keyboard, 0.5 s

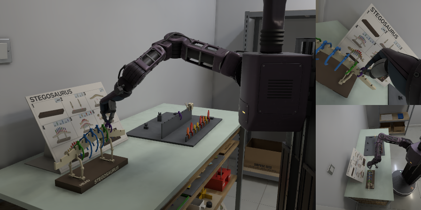R -180 297 1062, -4 100 1, -88 -4 47, 0, tips 13 33 105, 13 49 105, 6 38 54, -8 35 48, -18 35 44. Base. Camera 474, 0 22 98, 100 0 0

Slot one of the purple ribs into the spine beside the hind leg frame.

> f9 w1
